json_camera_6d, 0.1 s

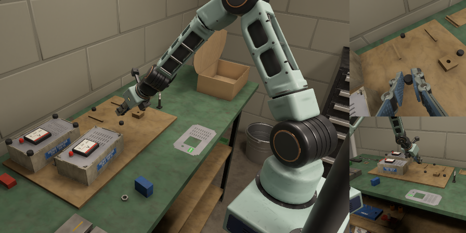R -205 -25 1100, -54 35 77, 68 -36 64, 18. Base. Camera 691, 5 -84 -53
{"arm": {"position": [-0.205, -0.025, 1.100], "rotation": [-0.495, -0.868, 0.044, 0.682, -0.356, 0.639], "gripper": 0.018}, "base": [0.000, 0.000, 0.000]}

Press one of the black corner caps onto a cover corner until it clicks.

{"arm": {"position": [-0.207, -0.044, 1.147], "rotation": [-0.492, -0.869, 0.040, 0.682, -0.357, 0.639], "gripper": 0.000}, "base": [0.000, 0.000, 0.000]}
